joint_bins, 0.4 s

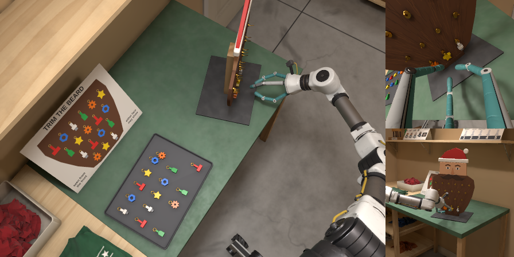R joints 6 56 -4 56 -64 55 -108, 598 -547 85, 69 44 -58, -24 -62 -75, 34, tips 0 -23 200, 20 12 200, -20 12 200. Torso joints 500. Base. Camera 195 87 1415, 31 -23 -93, -66 -75 -3

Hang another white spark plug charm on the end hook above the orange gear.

96 151 124 182 116 129 182 49 128 128 128 128 128 128 128 128 128 128 128 128 128
